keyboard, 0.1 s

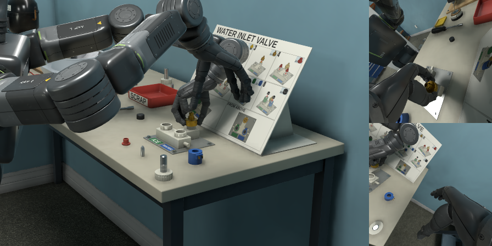R 73 362 1275, 0 100 0, 85 0 52, 96, tips 15 -12 123, 21 106 124, 4 106 125, -13 107 122, -28 104 102. L 24 510 1585, -1 100 0, 99 1 -11, 25, tips 14 -27 124, 24 -66 126, 6 -68 126, -10 -43 56, -22 -42 51. Camera 564, 0 31 95, 100 -1 0

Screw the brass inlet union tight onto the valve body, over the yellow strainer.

L> r1 x15 thumb -1 2 1
